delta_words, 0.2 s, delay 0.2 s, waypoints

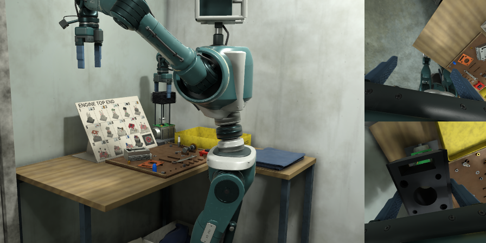R -106 241 2162, -1 100 0, 69 0 -72, 92. L -312 47 1326, 0 100 0, 24 0 97, 110. Base. Camera 1330, 0 18 98, 100 -2 0

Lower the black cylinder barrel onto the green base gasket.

R down 48 near 1 tipaway 0 close 10 L near 1 B500500500
